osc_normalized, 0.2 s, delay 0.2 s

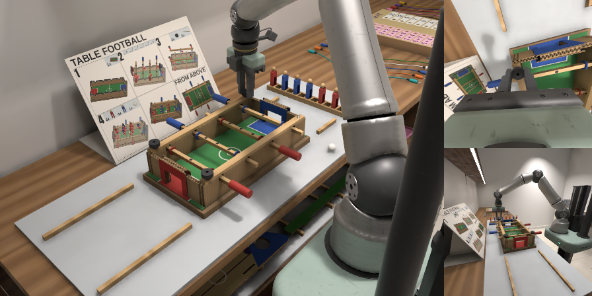R 554 -245 116, 0 0 -100, -98 18 0, 26. Base. Camera -189 637 715, 57 -59 -57, -74 -67 -4

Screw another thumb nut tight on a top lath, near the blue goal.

[0.002, 0.000, -0.001, 0.002, -0.005, -0.713, 0.63, 0.000, 0.000, 0.000]
